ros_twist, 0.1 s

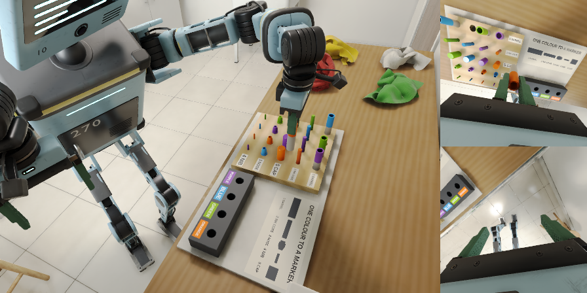R 461 -196 290, 0 0 -100, 0 -100 0, 110. L 593 322 225, 0 0 -100, 41 -91 0, 20. Base. Camera 910 -143 702, -58 42 -70, 66 75 -9

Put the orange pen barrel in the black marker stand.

right_twist: {linear: {x: 0.000, y: 0.000, z: 0.000}, angular: {x: 0.00, y: 0.00, z: 0.00}}
right_gripper: {position: 0.110}
left_twist: {linear: {x: 0.002, y: -0.240, z: -0.026}, angular: {x: 0.00, y: 0.00, z: 0.00}}
left_gripper: {position: 0.000}
cmd_vel: {linear: {x: 0.000, y: 0.000}, angular: {z: 0.00}}
